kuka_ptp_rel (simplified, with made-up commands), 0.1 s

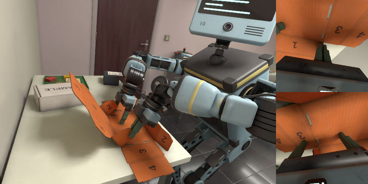R joints 127 22 -95 92 -102 81 -110, 587 -71 837, 27 1 -96, -3 100 0, 110. L joints 136 32 -102 103 73 -75 75, 597 127 880, 46 1 -89, 0 100 1, 4. Torso joints 306. Base. Camera 819 565 1253, -41 -83 -38, -91 38 16

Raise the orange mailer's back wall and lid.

R: PTP_REL {A1 -0.02, A2 -0.04, A3 0.00, A4 -0.12, A5 0.02, A6 -0.02, A7 -0.08}
R: GRIP(110.0)
L: PTP_REL {A1 -0.59, A2 0.12, A3 -0.26, A4 0.59, A5 -0.81, A6 0.23, A7 0.70}
L: GRIP(3.1)
